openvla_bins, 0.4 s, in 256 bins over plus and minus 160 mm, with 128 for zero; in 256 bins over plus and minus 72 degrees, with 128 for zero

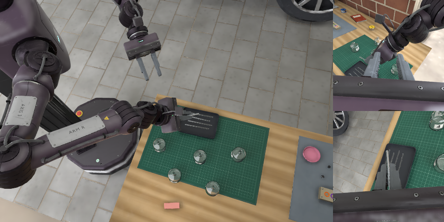R 76 16 914, 70 2 72, 15 97 -18, 4. L -44 -117 818, 34 94 -5, -94 34 -7, 32. Camera 971, -9 -41 -91

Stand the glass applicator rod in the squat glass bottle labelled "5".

90 99 93 143 161 83 1 129 128 128 128 128 128 74
